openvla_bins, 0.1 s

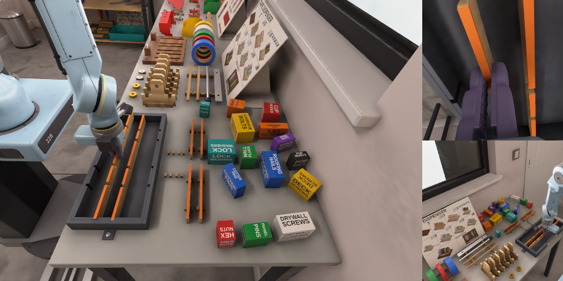R -250 37 587, -6 69 72, 100 3 6, 5. Base. Camera 510, 6 -69 -73

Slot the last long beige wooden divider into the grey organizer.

128 129 130 128 128 128 0 128 128 128
